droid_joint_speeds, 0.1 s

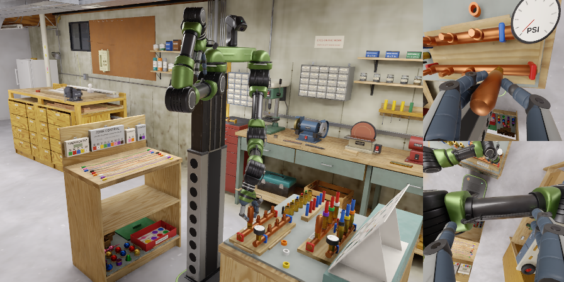R joints 68 80 130 1 110 -1, 144 -382 1642, 0 1 -100, 39 -92 -1, 126, tips 0 -75 146, 12 74 147, -12 74 147. L joints -58 33 53 18 -67 133, 389 -281 988, 5 25 -97, -16 -95 -25, 21, tips 0 20 145, 12 -18 146, -12 -19 146. Torso joints 839. Base. Camera 1115 -1465 1733, -61 74 -27, 77 64 3

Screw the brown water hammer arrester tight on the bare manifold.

[-0.01, 0.00, 0.00, 0.00, 0.00, 0.00, 0.00, 0.000, 0.000, 0.000, 0.000, 0.000, 0.000, 0.000, 0.000, 0.000, 0.02, 0.13, -0.23, 0.27, -0.86, -2.04, 0.95, 0.000, 0.000, 0.000, 0.000, 0.000, 0.000, 0.000, 0.000, 0.000, 0.000, 0.000, 0.000, 0.00]
